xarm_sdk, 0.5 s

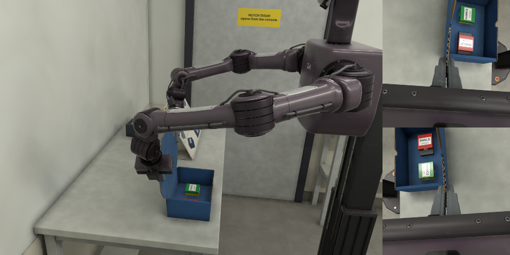R 593 -156 191, -8 58 -81, 99 0 -10, 2. L 595 160 190, -9 -57 -81, -99 1 10, 2. Base. Camera 412 1073 742, 9 -93 -37, -99 -11 3
right.set_servo_cartesian([593.0, -155.5, 190.7, -172.9, -34.9, 85.8])
right.set_gripper_position(16)
left.set_servo_cartesian([595.0, 160.4, 189.9, 172.7, -34.8, -86.2])
left.set_gripper_position(17)
base.move(0.0, 0.0, 0.0)

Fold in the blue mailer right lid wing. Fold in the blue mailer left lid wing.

right.set_servo_cartesian([576.2, -152.7, 192.1, -173.5, -33.0, 68.4])
right.set_gripper_position(0)
left.set_servo_cartesian([577.8, 157.0, 191.0, 173.5, -32.8, -68.5])
left.set_gripper_position(0)
